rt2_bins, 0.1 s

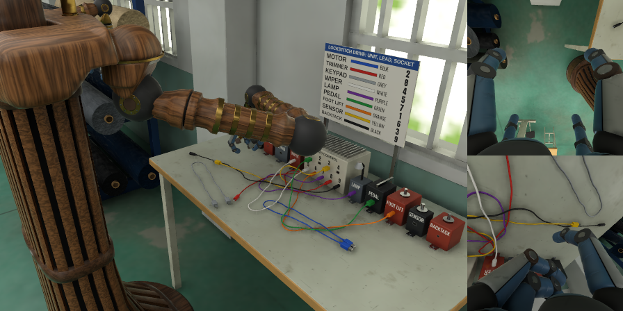R 620 -52 928, 15 37 -92, 34 85 40, 0, tips 0 33 125, 35 0 179, -1 -29 69, -35 0 179. L 400 650 1162, 0 0 -100, 67 -74 0, 195, tips 0 110 179, 110 0 179, 0 -110 179, -110 0 179. Base. Camera -351 -1149 1640, 57 69 -45, 77 -64 -2

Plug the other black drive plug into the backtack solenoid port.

0 125 147 127 129 128 138 255 128 128 128 128 128 128 128 128 128 128 128 128 128 128 128 128 128 128 0 128 128 128 128 128 128 128 128 128 128 128 128 128 128 128
